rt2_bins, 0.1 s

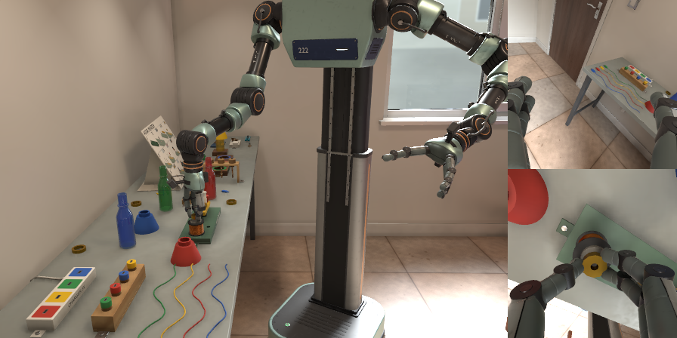R 530 -242 86, -2 -3 -100, -43 -90 4, 16, tips 0 -17 145, 12 17 146, -12 16 146. L 468 383 300, 88 -37 -29, -28 -91 32, 126, tips 0 75 145, 12 -74 147, -12 -74 147. Base. Camera 1412 555 577, -80 -52 -28, -54 84 -2

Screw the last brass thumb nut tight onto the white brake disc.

0 128 128 128 128 128 83 251 128 129 127 128 127 127 128 126 127 128 128 128 128 128 128 0 128 128 128 128 128 128 128 128 128 128 128 128
